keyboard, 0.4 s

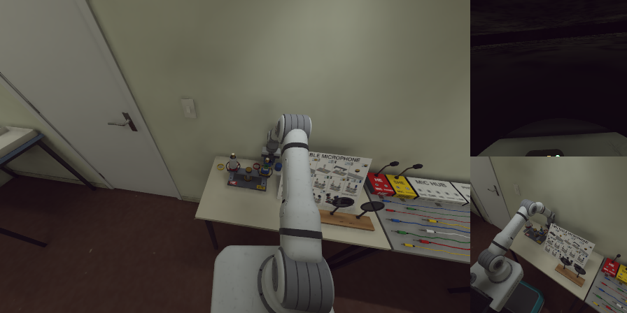R 221 795 704, 0 100 1, 99 0 -16, 41. Base. Camera 849, 0 72 69, 100 0 0

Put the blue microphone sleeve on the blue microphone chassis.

> d6 r67 s17 q18 x5
